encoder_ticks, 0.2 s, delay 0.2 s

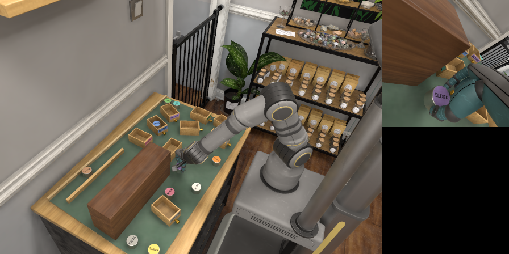R joints -51 23 -21 125 -54 34 120, 427 112 64, 0 0 -100, 75 -66 0, 20, tips 13 16 104, 13 61 105, 6 37 55. Torso joints 481. Base. Camera 119 760 939, 29 -68 -68, -89 -45 7
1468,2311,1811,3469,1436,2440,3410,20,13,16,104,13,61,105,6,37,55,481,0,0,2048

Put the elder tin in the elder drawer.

1668,2283,1776,3432,1417,2269,3106,5,14,33,100,15,45,101,6,37,54,481,0,0,2048
